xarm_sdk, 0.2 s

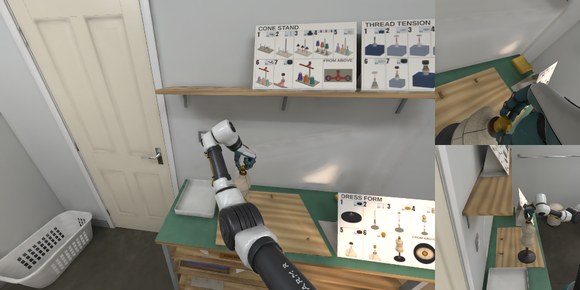R 614 -228 399, 1 1 -100, 17 -99 0, 21, tips 14 29 124, 24 65 125, 6 65 125, -9 40 58, -21 40 53. Base. Camera 85 -18 789, 88 -15 -44, -17 -99 0
arm.set_servo_cartesian([614.3, -228.0, 399.3, -179.8, -0.5, 9.6])
arm.set_gripper_position(183)
arm.move_thumb(14.2, 29.1, 124.1)
arm.move_index(23.8, 64.8, 125.3)
arm.move_middle(5.6, 64.6, 124.7)
arm.move_ring(-9.4, 40.4, 58.0)
arm.move_little(-21.4, 40.1, 52.7)
base.move(0.0, 0.0, 0.0)

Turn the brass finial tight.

arm.set_servo_cartesian([614.1, -228.0, 399.7, -179.9, -0.4, 31.3])
arm.set_gripper_position(199)
arm.move_thumb(14.4, 28.8, 123.9)
arm.move_index(23.5, 65.6, 125.0)
arm.move_middle(5.6, 65.3, 124.4)
arm.move_ring(-9.5, 40.6, 58.0)
arm.move_little(-21.3, 39.6, 53.3)
base.move(-0.1, -0.1, 0.0)
